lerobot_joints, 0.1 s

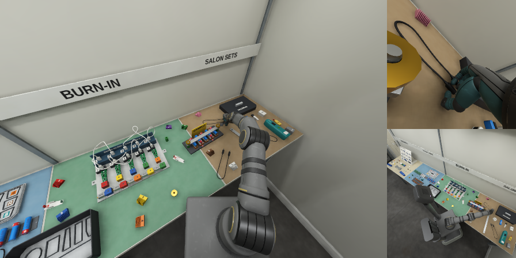R joints 16 68 11 57 7 11 -31, 711 -81 1, 15 -8 -98, 98 13 14, 10, tips 14 23 90, 14 56 92, 5 36 62. Torso joints 548. Base. Head 0 48. Camera 18 158 698, 67 0 -74, 0 -100 0
{"j1.pos": 15.9, "j2.pos": 67.6, "j3.pos": 11.3, "j4.pos": 57.4, "j5.pos": 6.6, "j6.pos": 11.4, "j7.pos": -30.6, "grip.pos": 13, "thumb_x.pos": 14.4, "thumb_y.pos": 23.1, "thumb_z.pos": 90.4, "index_x.pos": 14.3, "index_y.pos": 55.5, "index_z.pos": 92.3, "middle_x.pos": 5.2, "middle_y.pos": 36.5, "middle_z.pos": 62.4, "t1.pos": 547.6, "forward.pos": 0.0, "left.pos": 0.0, "turn_left.pos": 0.0, "pan.pos": 0.0, "tilt.pos": 48.1}

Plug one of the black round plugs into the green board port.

{"j1.pos": 15.6, "j2.pos": 67.9, "j3.pos": 11.0, "j4.pos": 57.1, "j5.pos": 6.5, "j6.pos": 11.7, "j7.pos": -30.4, "grip.pos": 6, "thumb_x.pos": 14.4, "thumb_y.pos": 28.1, "thumb_z.pos": 90.4, "index_x.pos": 15.3, "index_y.pos": 49.5, "index_z.pos": 91.3, "middle_x.pos": 5.2, "middle_y.pos": 36.5, "middle_z.pos": 61.6, "t1.pos": 547.5, "forward.pos": 0.0, "left.pos": 0.0, "turn_left.pos": 0.0, "pan.pos": 0.0, "tilt.pos": 48.1}
